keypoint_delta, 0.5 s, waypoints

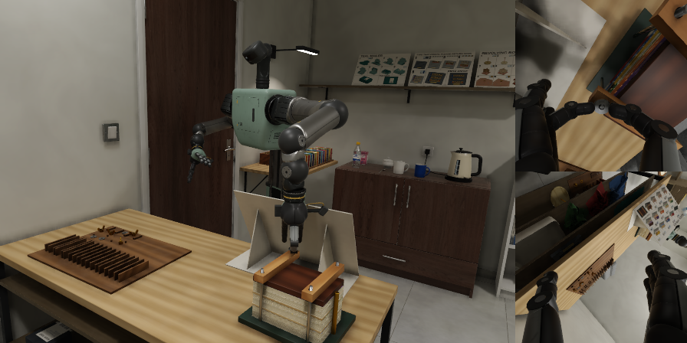R -291 391 1802, 14 56 -82, 62 -69 -37, 126, tips 0 -76 145, 23 74 147, 0 74 147, -23 74 147. L 117 430 976, 4 100 1, -5 1 -100, 17, tips 0 19 129, 23 -78 145, 0 -16 131, -23 -79 145. Base. Camera 592, 1 21 98, 100 -4 0

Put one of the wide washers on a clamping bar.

R500500500t500500500i500499500m500500500r500500500 L501505500500499496500499505t500502500i500500500m500498500r500499500 B500500500
